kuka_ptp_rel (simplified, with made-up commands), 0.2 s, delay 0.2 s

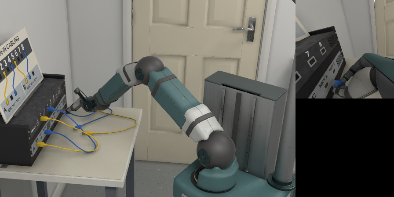R joints 102 56 78 -13 71, -63 -777 53, 44 -69 -58, -87 -49 -8, 2, tips 21 34 124, 16 58 125, 7 45 63. Torso joints 595. Base. Camera 1086 507 949, -72 -54 -44, -60 80 1

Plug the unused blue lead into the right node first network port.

GRIP(0.0)
